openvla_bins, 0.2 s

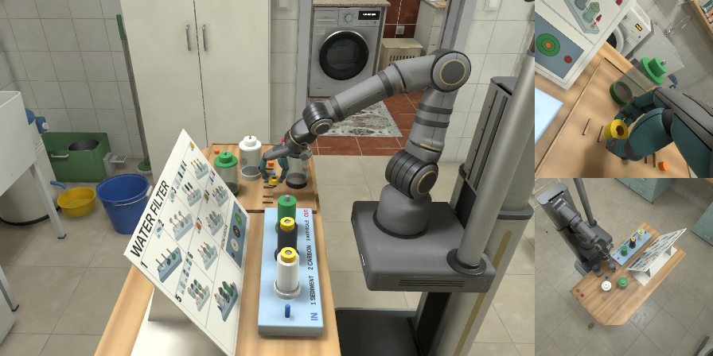R 19 1 1107, 0 84 55, -95 -16 25, 23, tips 13 22 104, 20 57 105, 6 58 105. Base. Camera 684, 0 -84 -55

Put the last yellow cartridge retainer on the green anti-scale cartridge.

135 124 92 128 127 128 24 128 128 128 128 128 128 128 128 128 128 128 128
